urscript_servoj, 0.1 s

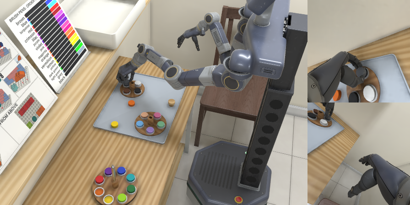R joints 6 12 33 119 16 -100 -33, 402 -343 118, 0 0 -100, 100 0 0, 96, tips 15 -12 123, 21 106 124, 4 106 125, -13 107 122, -28 104 102. L joints -16 68 -64 26 22 -66 73, 679 -25 45, 0 0 -100, -92 -38 0, 27, tips 14 -25 124, 24 -66 126, 6 -68 125, -10 -43 56, -22 -42 51. Torso joints 556. Base. Camera 63 1384 1357, 22 -68 -70, -95 -31 0
servoj([0.0989, 0.2179, 0.5762, 2.0814, 0.2852, -1.7423, -0.5705]) # right
rq_move(0) # right
set_thumb([0.015, -0.012, 0.123]) # right
set_index([0.021, 0.106, 0.124]) # right
set_middle([0.004, 0.106, 0.125]) # right
set_ring([-0.013, 0.107, 0.122]) # right
set_little([-0.028, 0.104, 0.102]) # right
servoj([-0.2820, 1.1787, -1.1224, 0.4547, 0.3830, -1.1448, 1.2784]) # left
rq_move(182) # left
set_thumb([0.014, -0.025, 0.124]) # left
set_index([0.024, -0.066, 0.126]) # left
set_middle([0.006, -0.068, 0.125]) # left
set_ring([-0.010, -0.043, 0.056]) # left
set_little([-0.022, -0.042, 0.051]) # left
set_torso([0.556])
set_base([0.000, 0.000, 0.0000])

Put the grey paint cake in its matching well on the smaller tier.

servoj([-0.2867, 1.1776, -1.1219, 0.4457, 0.3824, -1.1384, 1.2795]) # left
rq_move(221) # left
set_thumb([0.016, -0.034, 0.122]) # left
set_index([0.023, -0.061, 0.124]) # left
set_middle([0.006, -0.062, 0.124]) # left
set_little([-0.021, -0.042, 0.051]) # left
set_base([0.000, 0.000, -0.0001])
